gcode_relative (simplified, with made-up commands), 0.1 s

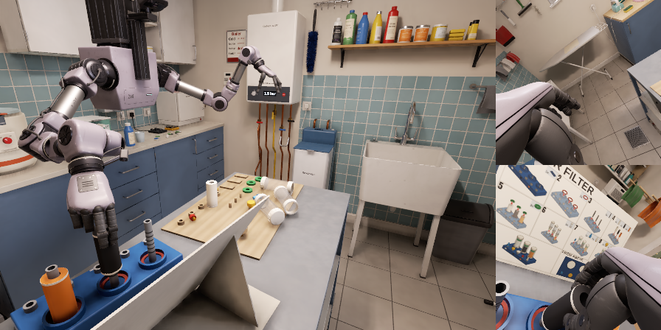R 509 -663 171, 0 -4 -100, 79 -62 3, 31, tips 15 24 124, 22 69 125, 5 72 125, -12 42 56, -28 40 51. L 592 425 424, 0 0 -100, -100 0 0, 96, tips 15 12 123, 26 -105 124, 5 -106 125, -16 -106 122, -40 -102 103. Base. Camera 935 -1012 496, -29 90 -33, 95 31 1

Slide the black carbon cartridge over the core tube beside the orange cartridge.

T1 G91 G1 X0.4 Y-0.3 Z-8.9 A0.0 B0.0 C0.0 S16.3
